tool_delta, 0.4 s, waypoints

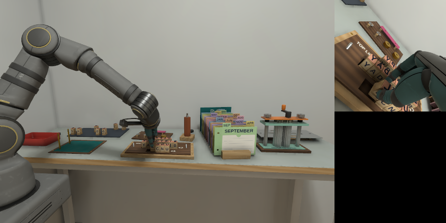R -62 242 657, 2 98 18, 13 -18 97, 6, tips 13 26 105, 13 52 106, 5 37 55. Base. Camera 292, 0 18 98, 100 2 0

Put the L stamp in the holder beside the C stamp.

R498497504508499500494t501509497i501492498m500500500 B500500500
